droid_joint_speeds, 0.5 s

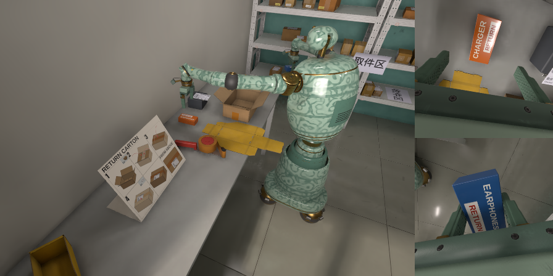R joints 91 40 -71 55 114 -114 -17, 645 -383 850, 0 0 -100, 93 -37 0, 54. L joints 124 70 -118 46 135 -106 48, 480 677 916, 1 0 -100, 64 -77 1, 110. Torso joints 218. Base. Camera -760 1236 1725, 67 -38 -63, -49 -87 0

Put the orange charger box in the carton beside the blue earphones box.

[0.00, 0.00, 0.00, 0.00, 0.00, 0.00, 0.00, 0.53, -0.37, -0.02, 0.05, -0.05, -0.03, 0.38, -0.25, 0.05, 0.000, 0.000, 0.000, 0.002]
